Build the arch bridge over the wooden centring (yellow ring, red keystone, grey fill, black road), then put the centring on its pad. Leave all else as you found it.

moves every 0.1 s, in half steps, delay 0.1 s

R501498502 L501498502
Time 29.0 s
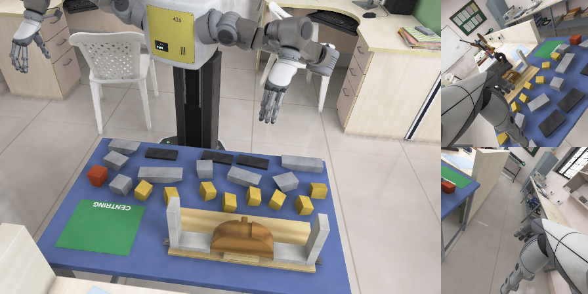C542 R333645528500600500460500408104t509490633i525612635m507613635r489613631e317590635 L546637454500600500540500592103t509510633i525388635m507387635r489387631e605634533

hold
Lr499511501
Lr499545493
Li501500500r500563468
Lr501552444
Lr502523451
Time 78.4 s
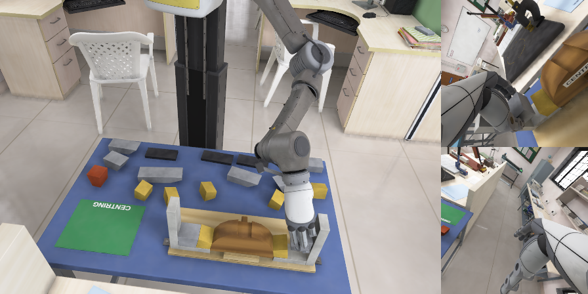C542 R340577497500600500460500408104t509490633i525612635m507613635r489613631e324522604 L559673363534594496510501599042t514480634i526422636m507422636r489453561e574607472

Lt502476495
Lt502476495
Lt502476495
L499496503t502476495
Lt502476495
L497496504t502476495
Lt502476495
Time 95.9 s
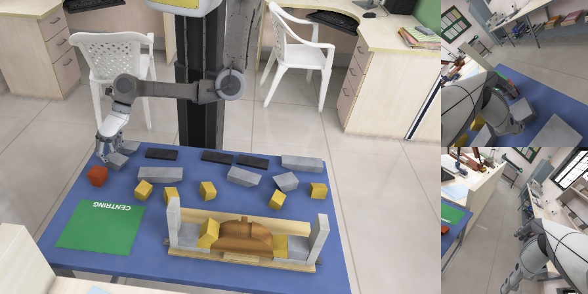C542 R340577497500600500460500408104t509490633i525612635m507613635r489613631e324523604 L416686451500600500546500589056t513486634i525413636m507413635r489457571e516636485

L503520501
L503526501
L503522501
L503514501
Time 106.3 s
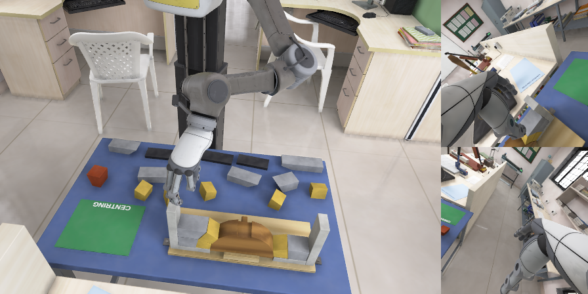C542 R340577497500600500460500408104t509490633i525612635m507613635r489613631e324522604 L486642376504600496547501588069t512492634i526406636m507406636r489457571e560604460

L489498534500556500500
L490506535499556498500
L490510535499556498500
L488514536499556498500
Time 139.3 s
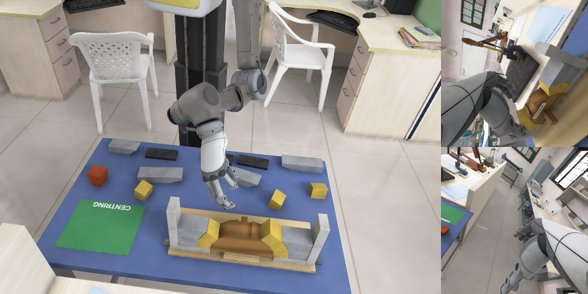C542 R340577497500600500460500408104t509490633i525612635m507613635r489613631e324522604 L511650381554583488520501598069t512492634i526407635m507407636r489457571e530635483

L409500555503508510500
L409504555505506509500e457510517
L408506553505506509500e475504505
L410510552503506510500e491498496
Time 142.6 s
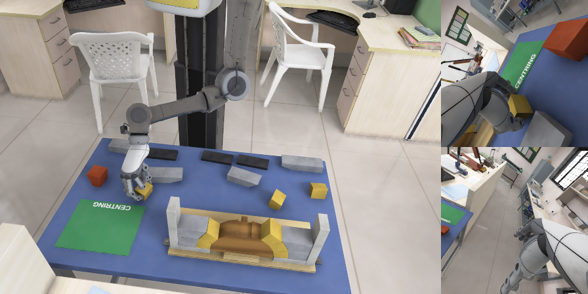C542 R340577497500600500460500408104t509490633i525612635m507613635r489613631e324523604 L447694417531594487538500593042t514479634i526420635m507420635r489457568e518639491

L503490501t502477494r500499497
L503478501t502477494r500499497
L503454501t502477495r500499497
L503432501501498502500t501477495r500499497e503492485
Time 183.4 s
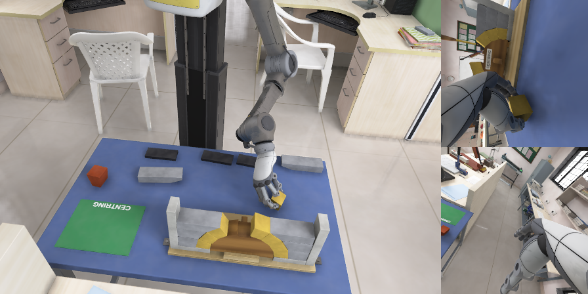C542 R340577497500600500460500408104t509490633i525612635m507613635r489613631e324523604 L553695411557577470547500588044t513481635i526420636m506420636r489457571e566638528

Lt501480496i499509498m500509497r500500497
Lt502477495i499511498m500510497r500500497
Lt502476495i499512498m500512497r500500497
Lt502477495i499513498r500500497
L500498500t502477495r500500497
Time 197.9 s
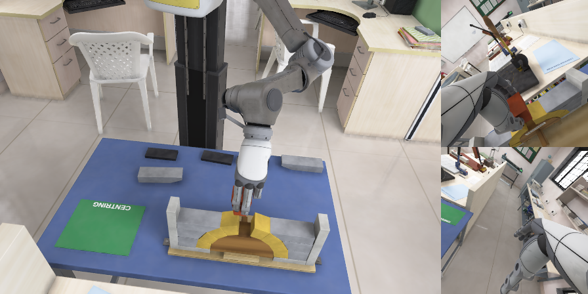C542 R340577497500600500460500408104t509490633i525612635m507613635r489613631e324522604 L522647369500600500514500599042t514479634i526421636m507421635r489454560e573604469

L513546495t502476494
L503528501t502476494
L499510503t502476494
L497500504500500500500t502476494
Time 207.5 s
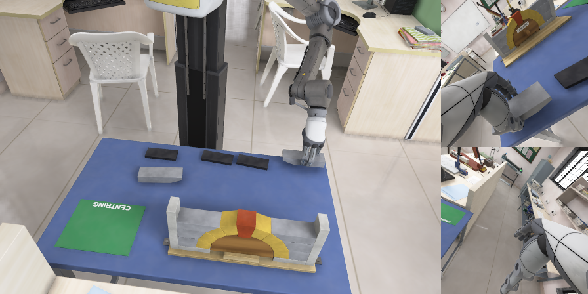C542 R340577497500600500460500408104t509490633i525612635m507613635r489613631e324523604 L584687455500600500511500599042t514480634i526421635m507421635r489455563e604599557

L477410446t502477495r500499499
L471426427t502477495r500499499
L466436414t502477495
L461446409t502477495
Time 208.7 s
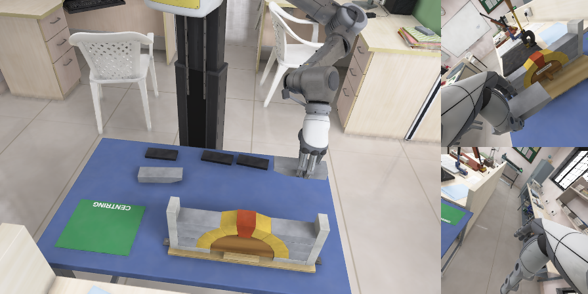C542 R340577497500600500460500408104t509490633i525612635m507613635r489613631e324523604 L563652403500600500511500599042t514480634i526421635m507421635r489454560e606591507

L460472403t502477495e451512408
L458478404496500500500t502477495e443516410
L458490404t502477495
L461504409t502477495
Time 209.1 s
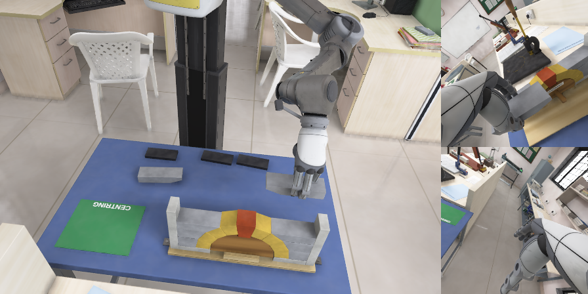C542 R340577497500600500460500408104t509490633i525612635m507613635r489613631e324522604 L554647381500600500511500599042t514480634i526421635m507421635r489454560e596593487

L471526431t502477495
L484540459t502477495
L496538484t501477495
L503524498t501477495
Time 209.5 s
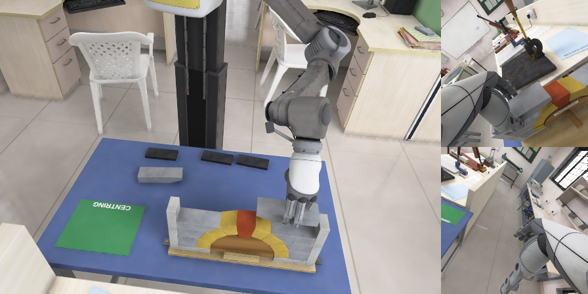C542 R340577497500600500460500408104t509490633i525612635m507613635r489613631e324522604 L548652365500600500511500599042t514480634i526421635m507421635r489454560e584598474

L505512504t501477495
Lt501477495
Lt501477495
Lt501477495
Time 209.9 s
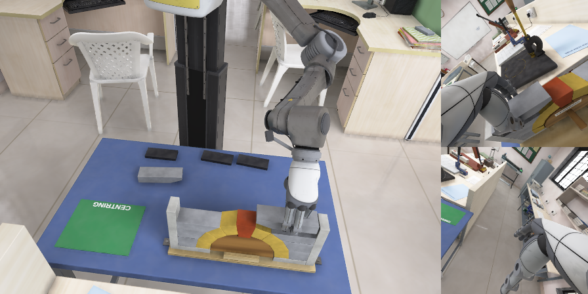C542 R340577497500600500460500408104t509490633i525612635m507613635r489613631e324522604 L548656365500600499511501599042t514480634i526421635m507421635r489454560e582600474

Lt501477495
Lt501477495
L498492505t501477495
Lt501477495
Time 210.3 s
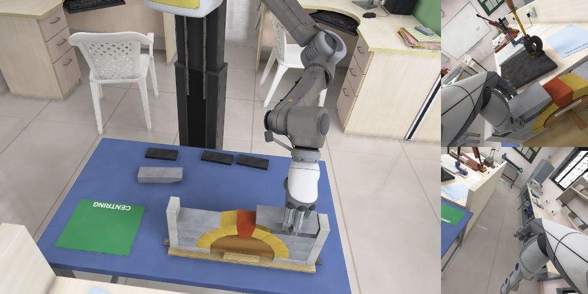C542 R340577497500600500460500408104t509490633i525612635m507613635r489613631e324522604 L548656365500600499511501599042t514480634i526421635m507421635r489454560e582600474

Lt501477495
Lt501477495
Lt501477495
Lt501477495
L501498502t501477495
L504502503t501477495m500511497
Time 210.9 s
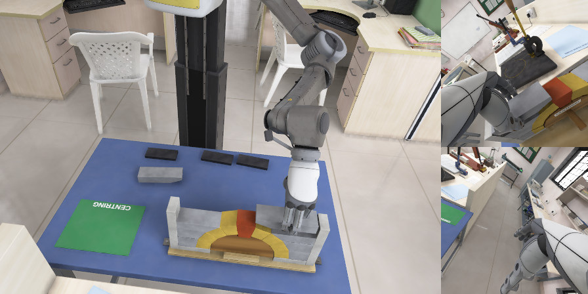C542 R340577497500600500460500408104t509490633i525612635m507613635r489613631e324522604 L548656365500600499511501599042t514480634i526421635m507421635r489454560e582600474

L504508503t501477495i498511498
L504514503t501477495
L503512501t501477495m499511497
L501508502t501477495
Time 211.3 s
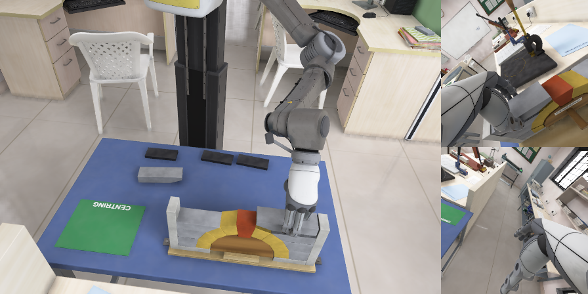C542 R340577497500600500460500408104t509490633i525612635m507613635r489613631e324522604 L549659365500600499511501599042t514480634i525421635m507421635r489454560e582601474

Lt501477495
L500496504t501477495
Lt501477495
Lt501477495
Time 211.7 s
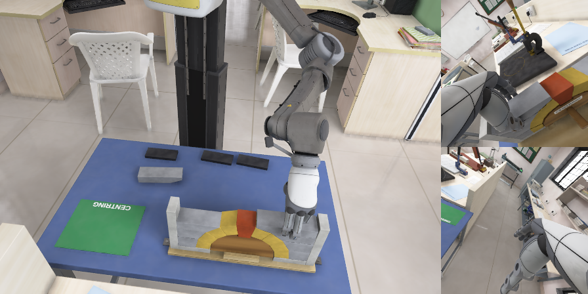C542 R340577497500600500460500408104t509490633i525612635m507613635r489613631e324522604 L549660365500600499511501599042t514480634i525421635m507421635r489454560e581602474

Lt501477495
L501496502t500488498i500506499m500506499
Lt500499500i500501500m500501500
L499496503t500501500i500499500m500499500
hold
Lt500500499i500499500m500499500
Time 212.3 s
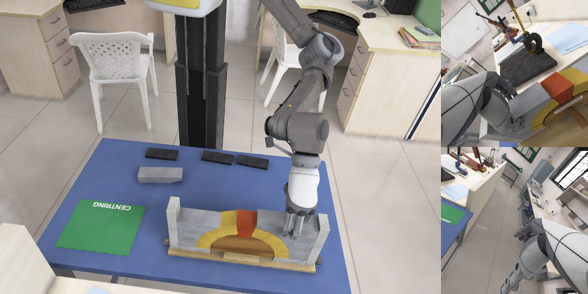C542 R340577497500600500460500408104t509490633i525612635m507613635r489613631e324522604 L549660365500600499511501599045t513482634i526420636m507420636r489454560e581602474

Li500499500m500499500
Lt499504500i500495500m500495500r500500501
Lt499508501i500492500m500492500r500502505
Lt498510501i500489500m500490500r500503507
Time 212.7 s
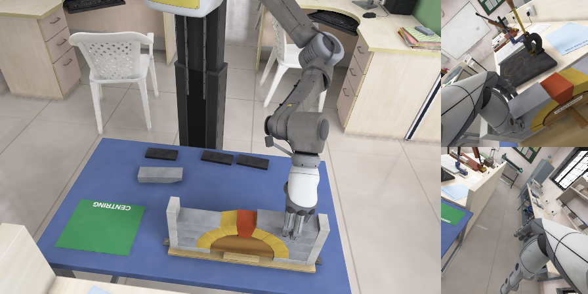C542 R340577497500600500460500408104t509490633i525612635m507613635r489613631e324522604 L549660365500600499511501599051t513484634i526416636m507416636r489454561e581602474

Lt499506500m500492499r500503507
Lr500501506
hold
L501492502
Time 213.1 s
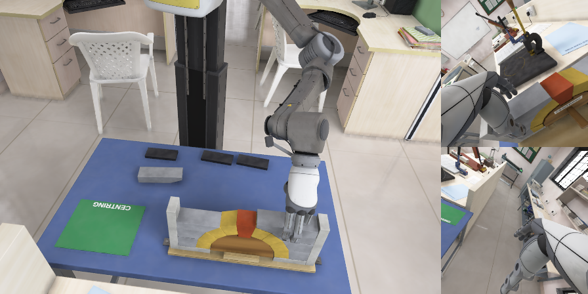C542 R340577497500600500460500408104t509490633i525612635m507613635r489613631e324522604 L549660365500600499511501599068t512492634i526407636m507407635r489457569e581602474

L501484502r500500501
L499466503
L497446506
L478448522500498500500
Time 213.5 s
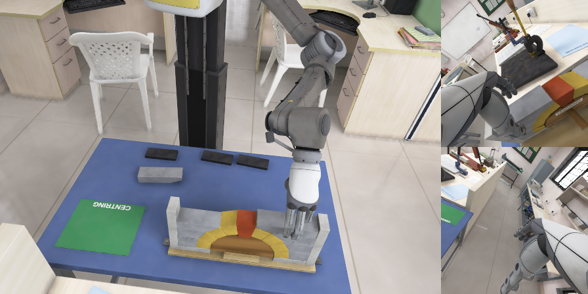C542 R340577497500600500460500408104t509490633i525612635m507613635r489613631e324522604 L549655365500600499511501599068t512492634i526407636m507406635r489457571e582600474

L447468545500496500500
L422490561
L416504567500498500500
L414514568500498500500
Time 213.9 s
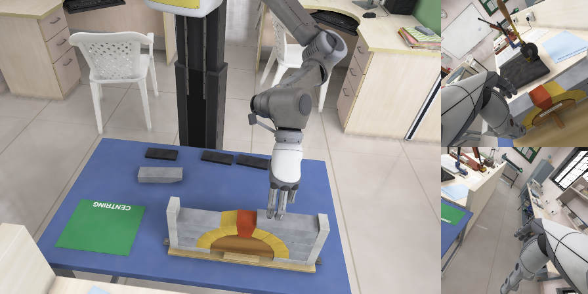C542 R340577497500600500460500408104t509490633i525612635m507613635r489613631e324522604 L537650374500600498509502600069t512492634i526407636m507406635r489457571e584601477

L414518568503498501500e477538513
L414518568503496501500e474538510
L416518567
L417522569
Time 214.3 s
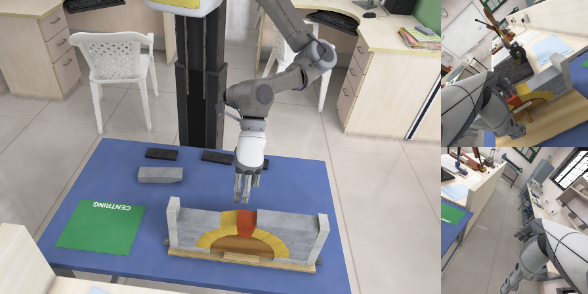C542 R340577497500600500460500408104t509490633i525612635m507613635r489613631e324522604 L518654389500600498506502600069t512492634i526407636m507406635r489457571e580610481

L417522569502498499500
L418524566
L418524566501498502500
L418526566501498502500e449542510
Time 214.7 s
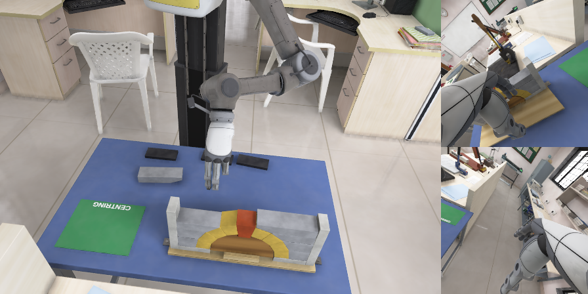C542 R340577497500600500460500408104t509490633i525612635m507613635r489613631e324522604 L500659403500600499505501600069t512492634i526407636m507406635r489457571e571620484

L418528566503496501500e446538509
L418528566
L419530565500498500500
L421534564500498500500
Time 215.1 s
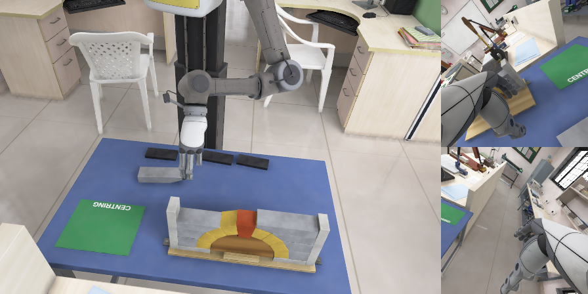C542 R340577497500600500460500408104t509490633i525612635m507613635r489613631e324522604 L482665417500600499502501600069t512492634i526407636m507406635r489457571e560629488

L423538563e435534520
L425546562503498501500e438530521
L431554557503496501500e440528524
L442560548e450524525
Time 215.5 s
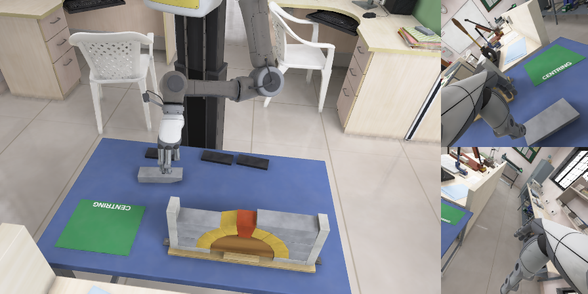C542 R339577497500600500460500408104t509490633i525612635m507613635r489613631e324522604 L465674430500600500500500600069t512492634i526407636m507406635r489457571e547637493

L461560533
L479552521
L492536511
L500520504498498501500
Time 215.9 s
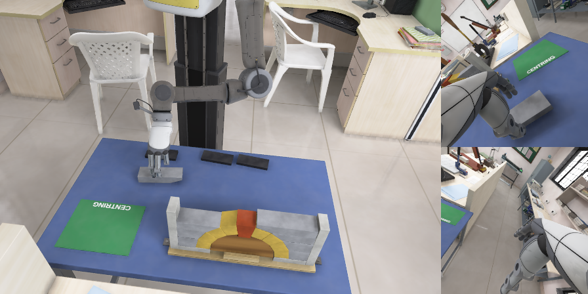C542 R339577497500600500460500408104t509490633i525612635m507613635r489613631e324523604 L457686437500600500499500600069t512492634i526407636m507406635r489457571e539641498

hold
hold
hold
hold
hold
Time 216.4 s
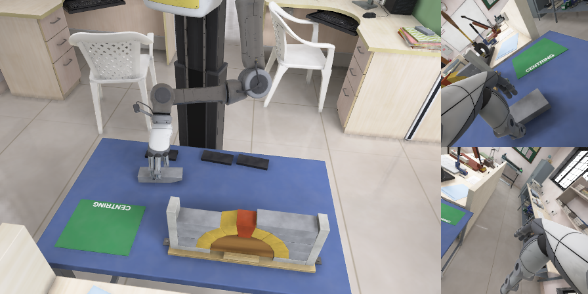C542 R339577497500600500460500408104t509490633i525612635m507613635r489613631e324523604 L457688437500600500499500600069t512492634i526407636m507406635r489457571e538641499

L505500497
hold
hold
hold
L503504501t501497500i500503500m500503500
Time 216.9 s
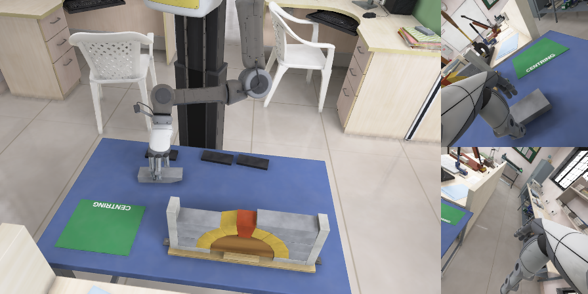C542 R340577497500600500460500408104t509490633i525612635m507613635r489613631e324523604 L458688436500600500499500600069t512492634i526407636m507406635r489457571e538641499

L503512501t501493500i500506500m500507500
L504524500t502490500i500509500m500509500
L504530500t502489500i500510500m500510500
L503526501t502490500i500511500m500511500
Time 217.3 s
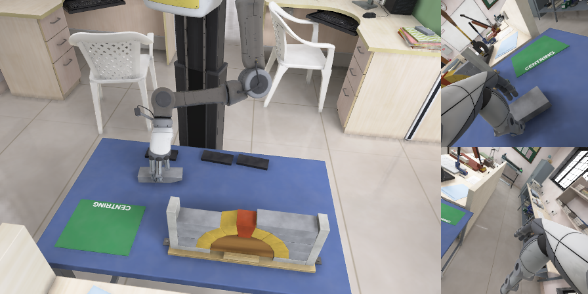C542 R340577497500600500460500408104t509490633i525612635m507613635r489613631e324523604 L458692436500600500499500600053t513484634i526415636m507414635r489457571e538641499

L503518501t501492500i500505500m500505500
Lt500501500i500501500m500499500
Lt500492499i499504499m500503499r500499499
Lt501483497i499509498m500508498r500500497
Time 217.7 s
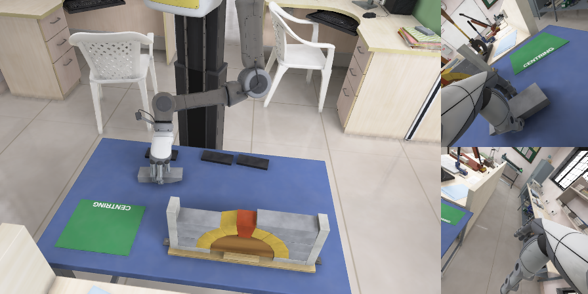C542 R340577497500600500460500408104t509490633i525612635m507613635r489613631e324523604 L458695436500600500499500600044t514480634i525420636m507419635r489456570e538642500

L500500500t502477495i499512498m499511497r500500497
Lt501478495i499511498r500500497e500496491
Lt502476495i499513498m499511497r500500497
Lt502477495r500500497
L503498501t502477494r500499497
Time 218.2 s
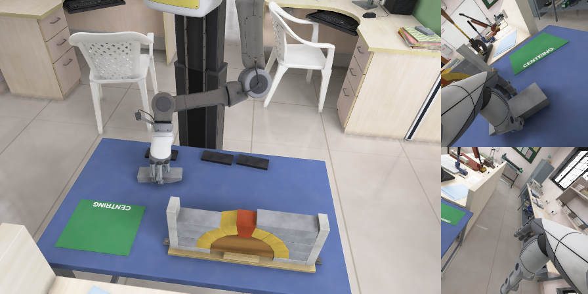C542 R340577497500600500460500408104t509490633i525612635m507613635r489613631e324523604 L458695436500600500499500600042t514479634i526421636m506420635r489457566e538641499

L503490501t502476494m500511497r500499497
L503478501t502476494r500499497
L503454501t502477495r500499497
L504434500t501477495
